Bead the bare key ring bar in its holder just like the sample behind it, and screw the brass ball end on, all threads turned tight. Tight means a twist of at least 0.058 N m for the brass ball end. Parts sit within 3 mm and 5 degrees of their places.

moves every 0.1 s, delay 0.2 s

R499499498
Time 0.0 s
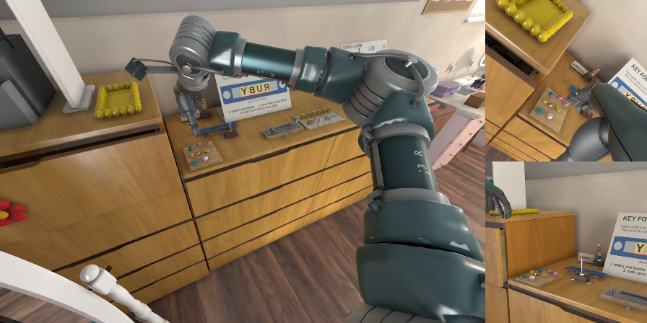C542 R461568369500600499456500590096t515488623i521606624m504606625r487607622l472604602e553531330 E474542

hold
B501499500
B502498500
B503498500
R500500499 B504497500
B505496500
B506495500
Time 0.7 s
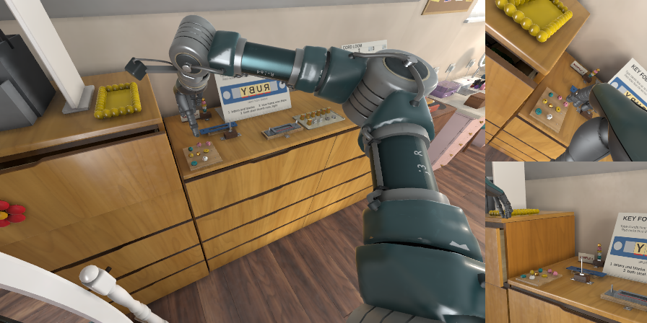C542 R460568369500600499456500590096t515488623i521606624m504606625r487607622l472604602e553531330 E474542

B506495500
B507494500
B508494500
B508494500
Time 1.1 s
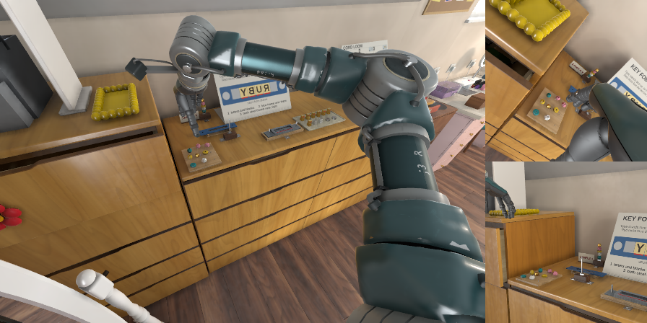C542 R461568369500600499456500590096t515488623i521606624m504606625r487607622l472604602e553531330 E474542

B508493500
B509493501
B509493501
B509493500
